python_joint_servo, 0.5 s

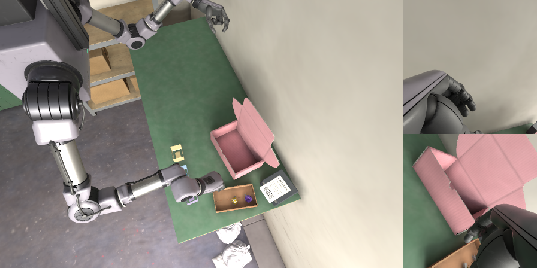R joints -19 33 108 31 -40 -22, 414 -415 104, 21 -20 -96, 88 46 10, 25, tips 15 19 124, 23 74 126, 5 44 74, -11 40 66, -27 38 60. L joints 27 17 106 57 -79 36, 599 188 391, 0 -81 -59, -100 0 0, 31, tips 15 -24 124, 23 -70 125, 5 -70 125, -11 -40 66, -27 -37 59. Torso joints 634. Base. Camera 332 -619 1057, 8 44 -90, 97 -25 -3
right.servo_j([-0.339, 0.578, 1.880, 0.543, -0.707, -0.390])
right.gripper.move(0.025)
right.move_thumb(0.015, 0.019, 0.124)
right.move_index(0.023, 0.074, 0.126)
right.move_middle(0.005, 0.044, 0.074)
right.move_ring(-0.011, 0.040, 0.066)
right.move_little(-0.027, 0.038, 0.060)
left.servo_j([0.472, 0.296, 1.842, 0.990, -1.385, 0.633])
left.gripper.move(0.031)
left.move_thumb(0.015, -0.024, 0.124)
left.move_index(0.023, -0.070, 0.125)
left.move_middle(0.005, -0.070, 0.125)
left.move_ring(-0.011, -0.040, 0.066)
left.move_little(-0.027, -0.037, 0.059)
torso.move(0.634)
base.move(0.000, 0.000, 0.000)

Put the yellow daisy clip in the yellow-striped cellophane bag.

right.servo_j([-0.062, 0.458, 1.532, 0.311, -0.667, -0.319])
right.move_middle(0.005, 0.043, 0.074)
right.move_ring(-0.012, 0.040, 0.066)
right.move_little(-0.027, 0.038, 0.059)
left.servo_j([0.471, 0.297, 1.842, 0.992, -1.385, 0.633])
left.move_index(0.022, -0.070, 0.126)
left.move_middle(0.005, -0.070, 0.126)
left.move_ring(-0.011, -0.040, 0.065)
